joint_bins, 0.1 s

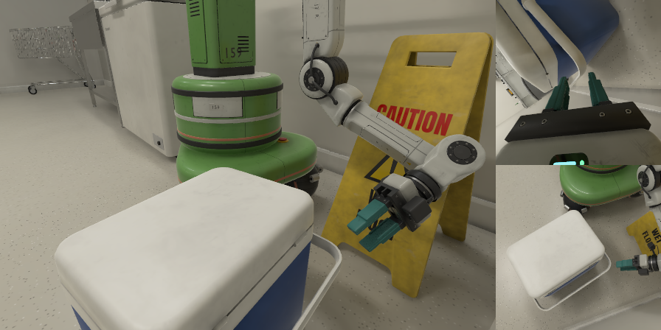R joints 13 -4 -22 69 -48 -97 48, 587 -152 264, -27 -78 -57, 36 46 -81, 38. Torso joints 91. Camera 789 -575 591, -73 56 -40, 62 79 -2

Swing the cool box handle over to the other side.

130 128 132 120 124 139 130 103 128
